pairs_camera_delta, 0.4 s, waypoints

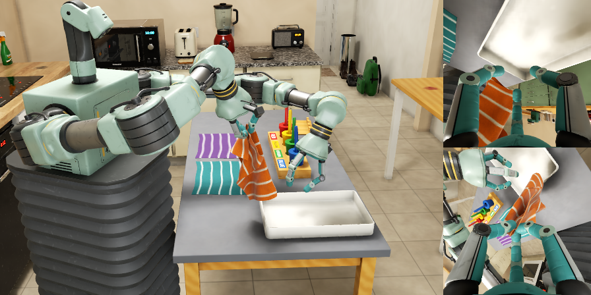R 65 -42 1180, 35 62 71, -89 46 4, 0, tips 0 -10 144, 2 4 141, -8 2 143. L 217 102 1290, -40 90 17, 89 42 -16, 50, tips 0 33 147, 29 -17 147, -28 -16 146. Base. Camera 739, -3 -91 -41

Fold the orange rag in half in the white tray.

R: position x=+0 y=+0 z=+0 rotation rx=-0.6 ry=-2.0 rz=-1.4 grip=+26 thumb thumb_x=+0 thumb_y=+23 thumb_z=-15 index index_x=-23 index_y=-16 index_z=-22 middle middle_x=+28 middle_y=-14 middle_z=-25 | L: position x=+0 y=+0 z=+0 grip=+1 thumb thumb_x=+0 thumb_y=+0 thumb_z=+1 index index_x=+0 index_y=+1 index_z=+0 middle middle_x=+0 middle_y=+0 middle_z=+1 | base forward=+0 left=+0 turn_left=+0.0
